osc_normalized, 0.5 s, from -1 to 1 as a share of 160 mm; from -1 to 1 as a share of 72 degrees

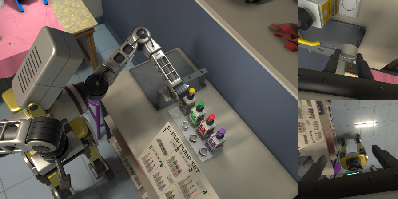R 340 -25 587, 0 0 -100, 0 -100 0, 110. L 147 555 177, -45 20 -87, -21 -97 -11, 38. Base. Camera 642 -20 1302, -40 36 -84, 62 78 4

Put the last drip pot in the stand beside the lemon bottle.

[0.000, 0.000, 0.000, 0.000, 0.000, 0.000, -1.00, 0.163, 0.078, -0.423, 0.064, 0.103, -0.510, 0.48, 0.000, 0.000, 0.000]
